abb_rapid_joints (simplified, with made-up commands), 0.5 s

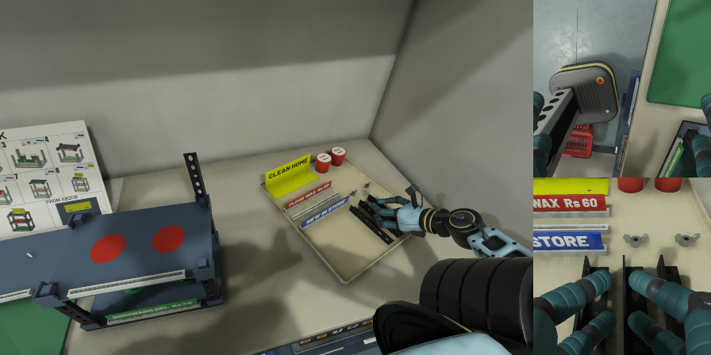R joints 121 141 -137 100 -67 28 -155, 332 -568 912, 82 1 -57, 1 -100 0, 11, tips 19 -14 131, 19 13 130, -19 12 131, -19 -12 130. L joints 98 101 -87 123 -80 99 14, 331 404 1106, -2 -8 -100, 99 -17 0, 112, tips 19 67 131, 19 -66 131, -19 -66 131, -19 66 131. Torso joints 782. Base. Head -32 44. Camera 120 -44 1487, 61 -38 -70, -53 -85 0
T_ROB_R: MoveAbsJ [120.6,140.9,-136.7,99.9,-66.8,28.2,-154.7], v10, fine, tool0;
T_ROB_R: g_MoveTo 10.9;
T_ROB_R: Set_thumb [18.7,-14.2,130.8];
T_ROB_R: Set_index [18.6,12.8,130.3];
T_ROB_R: Set_middle [-18.6,12.5,130.5];
T_ROB_R: Set_ring [-18.6,-12.3,130.5];
T_ROB_L: MoveAbsJ [98.2,100.8,-86.9,123.0,-80.4,99.2,13.8], v10, fine, tool0;
T_ROB_L: g_MoveTo 111.7;
T_ROB_L: Set_thumb [18.6,66.5,130.8];
T_ROB_L: Set_index [18.6,-66.3,131.0];
T_ROB_L: Set_middle [-18.6,-66.0,130.9];
T_ROB_L: Set_ring [-18.6,66.4,130.9];
Set_torso [782.5];
Set_base [0.0,0.0,0.0];
Set_head [-31.9,44.1];

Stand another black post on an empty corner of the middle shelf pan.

T_ROB_R: MoveAbsJ [122.5,141.1,-138.8,98.0,-66.7,27.8,-156.5], v30, fine, tool0;
T_ROB_R: g_MoveTo 14.0;
T_ROB_R: Set_thumb [18.7,-15.2,131.2];
T_ROB_R: Set_index [18.6,15.1,131.2];
T_ROB_R: Set_middle [-18.6,14.8,131.3];
T_ROB_R: Set_ring [-18.6,-14.7,131.3];
T_ROB_L: Set_thumb [18.6,67.0,130.9];
T_ROB_L: Set_index [18.6,-65.9,131.2];
T_ROB_L: Set_middle [-18.6,-66.6,131.0];
T_ROB_L: Set_ring [-18.6,66.4,131.0];
Set_base [0.1,0.1,0.0];
